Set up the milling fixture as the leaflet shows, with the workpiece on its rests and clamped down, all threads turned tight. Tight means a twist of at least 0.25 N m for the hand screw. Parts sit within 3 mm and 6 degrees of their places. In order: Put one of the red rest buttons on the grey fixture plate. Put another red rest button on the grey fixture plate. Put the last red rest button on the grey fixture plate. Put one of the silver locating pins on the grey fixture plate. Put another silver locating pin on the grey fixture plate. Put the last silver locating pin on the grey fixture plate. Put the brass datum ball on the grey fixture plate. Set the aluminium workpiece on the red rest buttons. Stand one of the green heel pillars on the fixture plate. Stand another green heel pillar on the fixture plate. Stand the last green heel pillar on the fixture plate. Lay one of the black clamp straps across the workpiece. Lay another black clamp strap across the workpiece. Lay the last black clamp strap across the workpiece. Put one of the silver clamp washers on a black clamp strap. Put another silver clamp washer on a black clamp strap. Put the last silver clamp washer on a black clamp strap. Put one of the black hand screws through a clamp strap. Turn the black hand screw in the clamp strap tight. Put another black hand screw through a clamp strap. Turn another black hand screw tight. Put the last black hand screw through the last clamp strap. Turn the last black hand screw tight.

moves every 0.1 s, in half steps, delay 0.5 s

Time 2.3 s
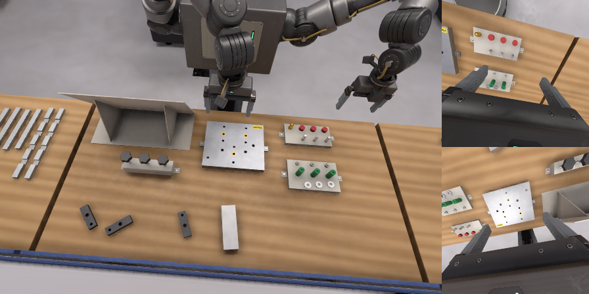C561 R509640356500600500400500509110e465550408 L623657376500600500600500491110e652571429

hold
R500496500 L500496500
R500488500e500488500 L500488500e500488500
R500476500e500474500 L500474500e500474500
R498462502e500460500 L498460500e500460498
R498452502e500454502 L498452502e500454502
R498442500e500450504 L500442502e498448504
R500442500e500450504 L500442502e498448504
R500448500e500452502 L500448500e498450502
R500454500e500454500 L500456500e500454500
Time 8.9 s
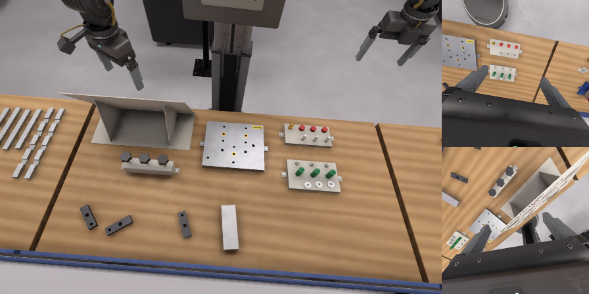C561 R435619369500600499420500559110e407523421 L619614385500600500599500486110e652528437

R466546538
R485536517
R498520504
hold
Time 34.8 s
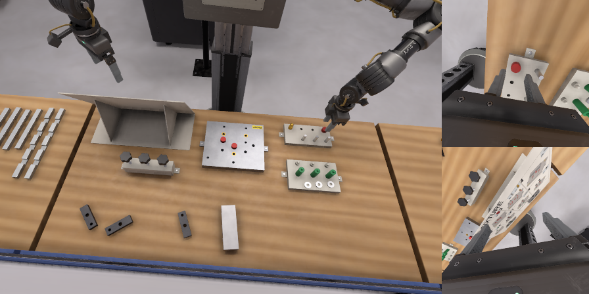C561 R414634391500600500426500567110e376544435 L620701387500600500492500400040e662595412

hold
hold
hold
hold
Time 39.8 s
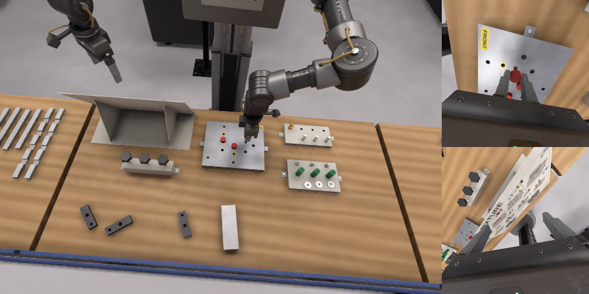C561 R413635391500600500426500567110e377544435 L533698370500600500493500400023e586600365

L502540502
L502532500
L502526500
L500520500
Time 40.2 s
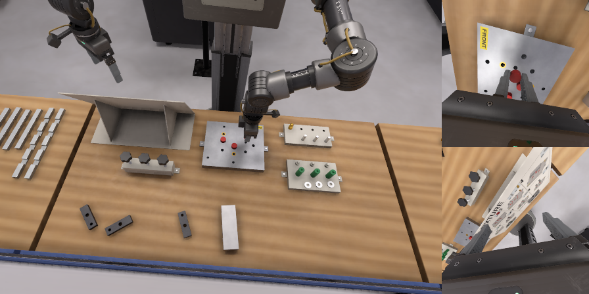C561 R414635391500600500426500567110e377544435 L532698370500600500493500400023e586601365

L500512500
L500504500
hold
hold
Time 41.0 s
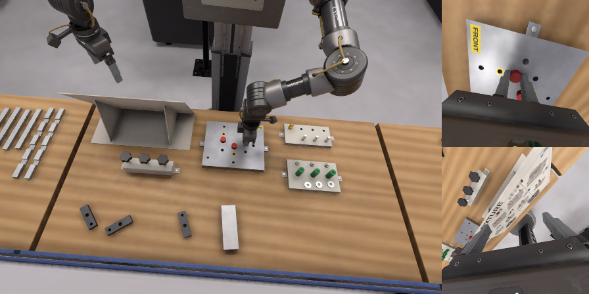C561 R414634391500600500426500567110e377544435 L533707369500600500493500400023e585607366

L500490500
L500472502
L516460501500500500492
L544456503
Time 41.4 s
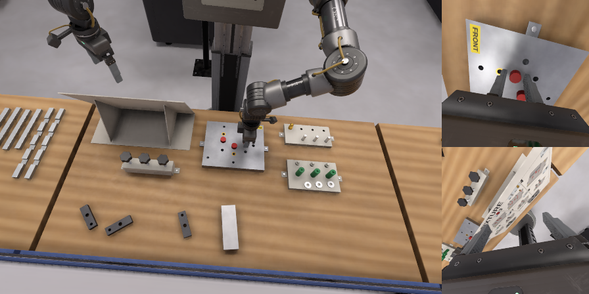C561 R414635391500600500426500567110e377544435 L533708369500600500493500400036e585608366

L574462504e570466502
L596470508e592468509
L610482509e605476518
L614488509e611482527
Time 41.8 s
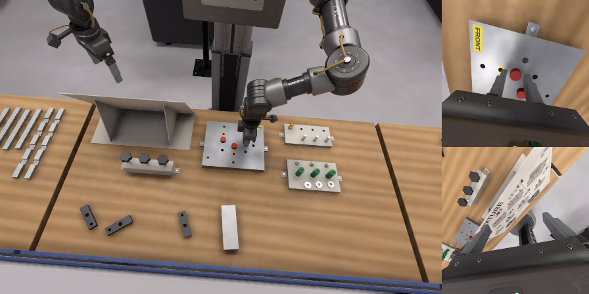C561 R414635391500600500426500567110e377544435 L532704370500600500493500400036e585606366

L612490509e610486535
L614492509e610486543
L614496509e605484548
L612498511
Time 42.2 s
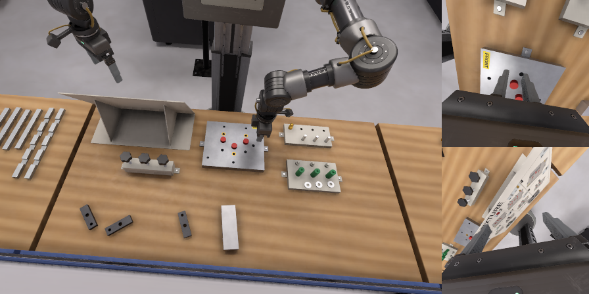C561 R414634391500600500426500567110e376544435 L548697371500600500493500400028e598600366

L606500508
L598504508
L574508504
L546510505
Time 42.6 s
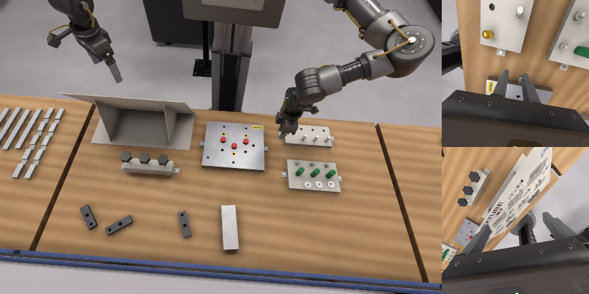C561 R414635391500600500426500567110e376544435 L570696373500600500493500400028e620597373

L522510501
L510506501
L504504500
hold
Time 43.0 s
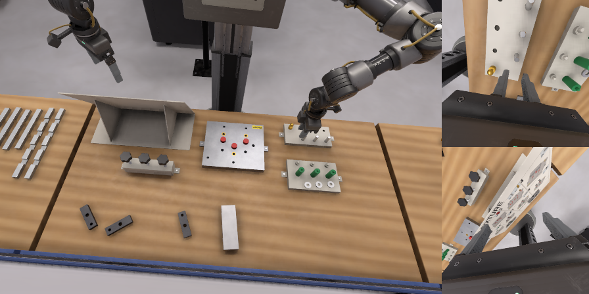C561 R414634391500600500426500567110e377544435 L590696375500600500493500400028e639595385

hold
hold
hold
L500512498
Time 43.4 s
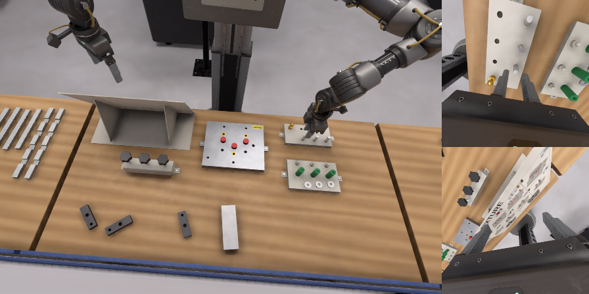C561 R414635391500600500426500567110e377544435 L595698375500600500493500400028e644595389

L500524498
L500532500
L500532500
L500526500
L500518500
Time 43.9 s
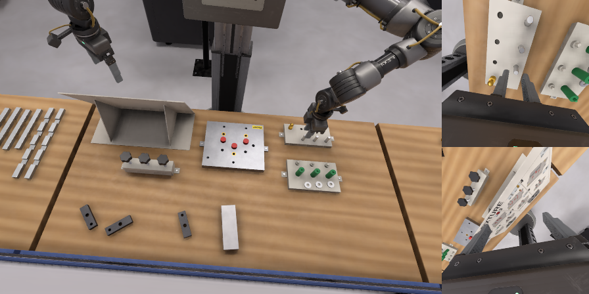C561 R414634391500600500426500567110e377544435 L595698375500600500493500400028e644595389

L500508500
hold
hold
L500500500500500500472
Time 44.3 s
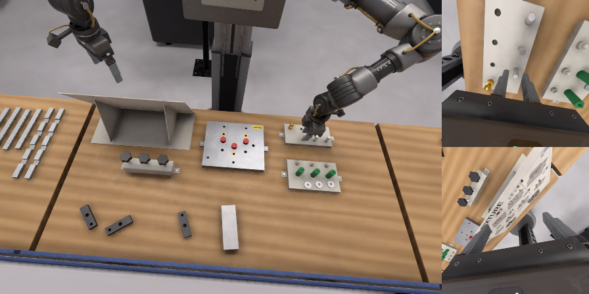C561 R414634391500600500426500567110e377544435 L595703375500600500493500400028e643599389

hold
hold
hold
L500500502
hold
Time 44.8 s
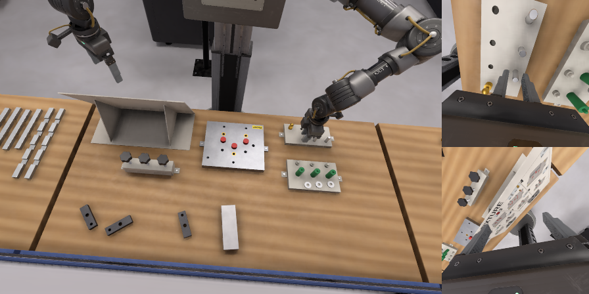C561 R414634391500600500426500567110e377544435 L595706375500600500493500400028e643600389

hold
hold
L500482500e502482498
L496462500
L474450496
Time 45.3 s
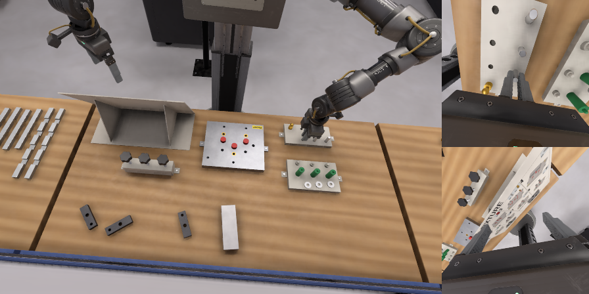C561 R414634391500600500426500567110e377544435 L595706375500600500493500400011e643600389

L446454493
L415464487
L395476482
L383486481e398500436
L383490481e387496439
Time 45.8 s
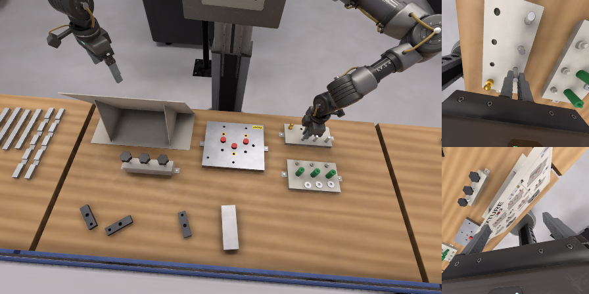C561 R414634391500600500426500567110e377544435 L594701375500600500493500400011e643598389

L383492483
L385494483
L383494483
L383494483
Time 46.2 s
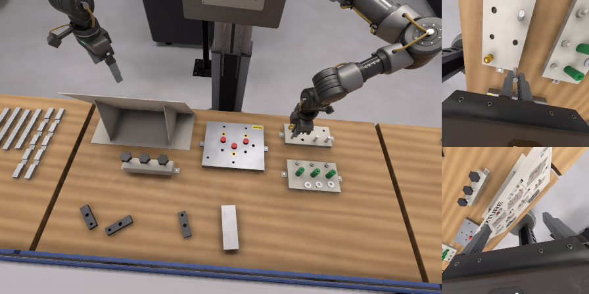C561 R414634391500600500426500567110e377544435 L578695372500600500493500400011e632595380

L383494483
L383496481e387502487
L383498481e384500493
L385498483e388498499
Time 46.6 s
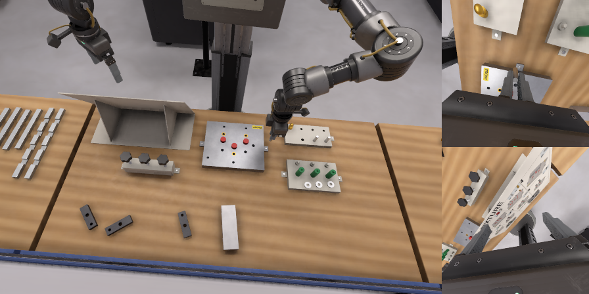C561 R414634391500600500426500567110e377544435 L554694368500600500493500400011e610595369

L395502486
L407504486498500502500
L434510490
L464512494
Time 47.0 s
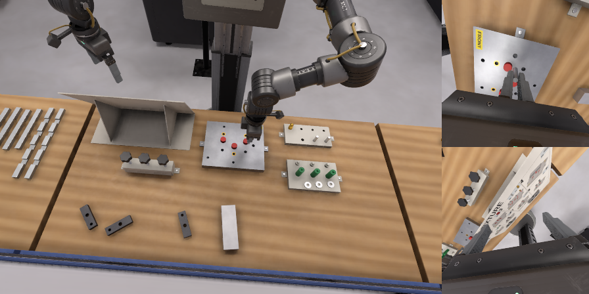C561 R414634391500600500426500567110e377544435 L531693364500600501493501400011e588596365

L486510497
L494506498
hold
L498500500
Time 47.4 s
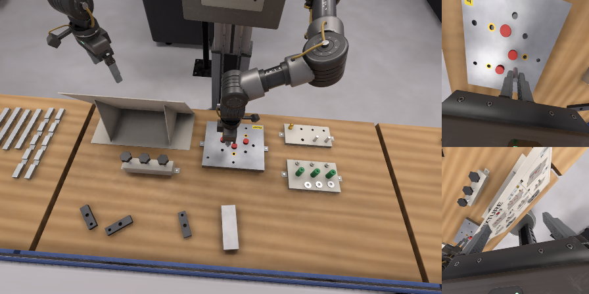C561 R413635391500600500426500567110e377544435 L511693361500600500493500400011e567597365

hold
hold
hold
hold
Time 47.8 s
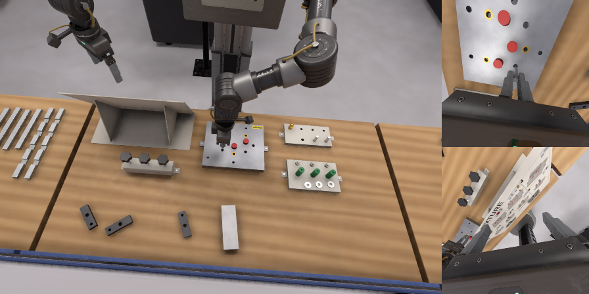C561 R414634391500600500426500567110e377544435 L508695360499600500493500400011e562599366

hold
L502498500
hold
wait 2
L502514500
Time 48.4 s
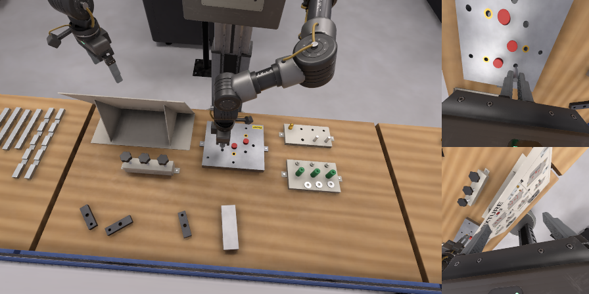C561 R414634391500600500426500567110e377544435 L508695360499600500493500400011e562599366

L502526500
L502532500
L500526500
L500522500
L500518500
L502518500
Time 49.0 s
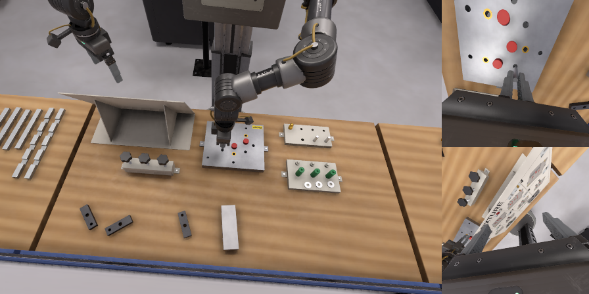C561 R414634391500600500426500567110e377544435 L508697360499600500493500400011e562599366

L500516500
L500510500
hold
hold
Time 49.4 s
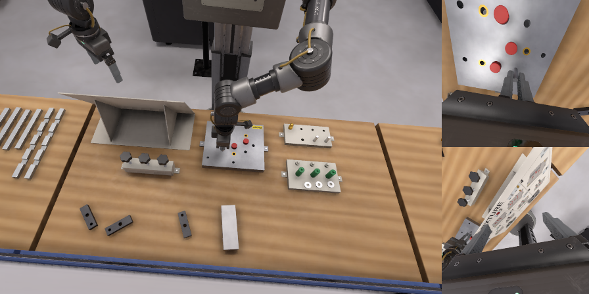C561 R414635391500600500426500567110e377544435 L508702360500600500493500400011e561603367

L502502500500500500513
hold
hold
L500500500
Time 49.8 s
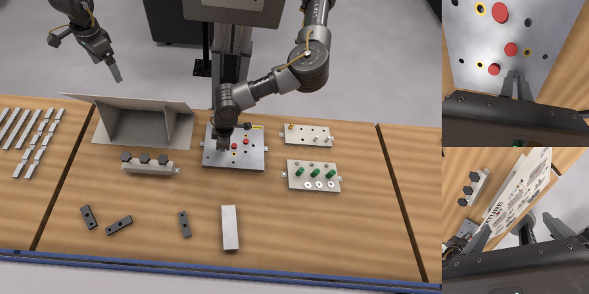C561 R414634391500600500426500567110e377544435 L508704360499600500493500400011e561605367

L500488502
L500468502
L512454501500500500504
L532452504
L564462508e563466486
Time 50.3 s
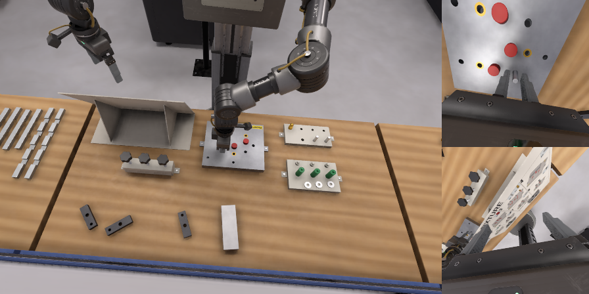C561 R414635391500600500426500567110e377544435 L508705360499600500493500400024e561606367

L593472512e589468485
L613484513e607478490
L621494515
L619496515
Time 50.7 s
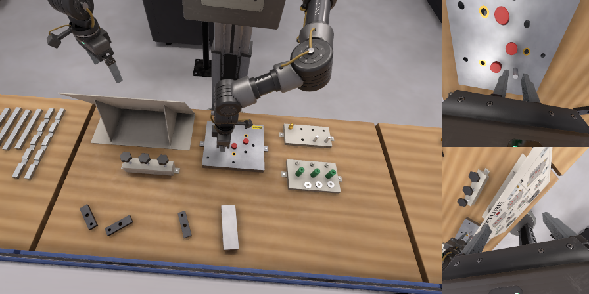C561 R414635391500600500426500567110e377544435 L508700360499600500493500400028e562602366

L621502517
L617502517
L619502515
L619502515e608490534
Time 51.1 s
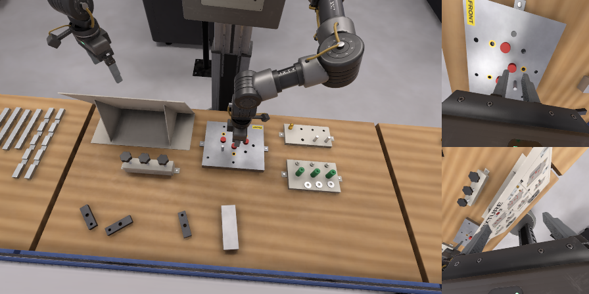C561 R414635391500600500426500567110e377544435 L525694362499600499493499400028e579597364

L621502515e608484540
L619502515e605488548
L619502515
L621502515
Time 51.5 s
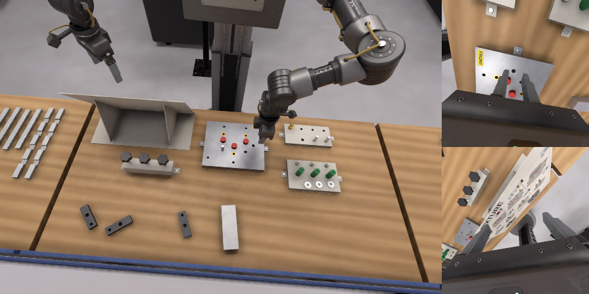C561 R414635391500600500426500567110e377544435 L548693366499600500493499400028e602596367

L619506517
L613508517
L603510514
L582512509
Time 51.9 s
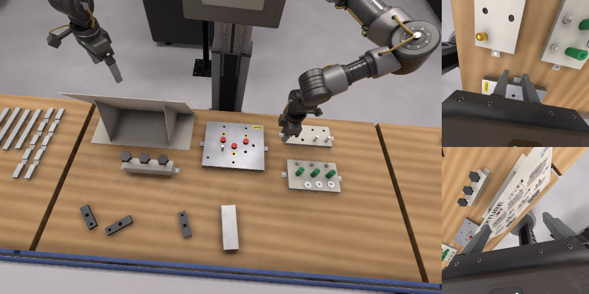C561 R414635391500600500426500567110e376544435 L572694369499600500493500400028e624594375

L554514505e526498530
L526512502
L510508501
hold
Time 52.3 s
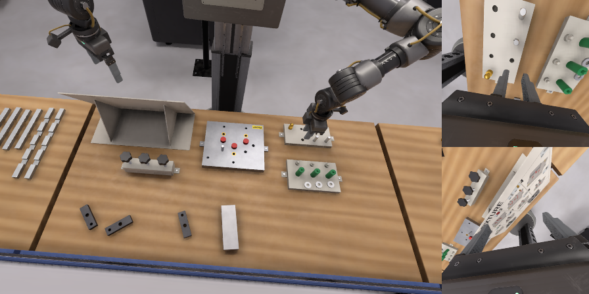C561 R414634391500600500426500567110e376544435 L595695372499600500493500400028e644593389

hold
hold
hold
hold
